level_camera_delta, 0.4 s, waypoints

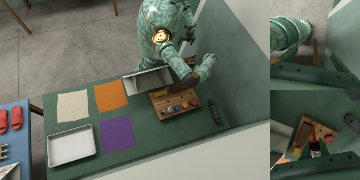R 455 1033 513, -17 95 -26, 86 1 -51, 26. L 471 1153 965, 0 100 0, 100 0 5, 110. Base. Camera 2000, 0 92 39, 100 0 0

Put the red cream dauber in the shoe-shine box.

R503515449500475500493 L500500500 B500500500
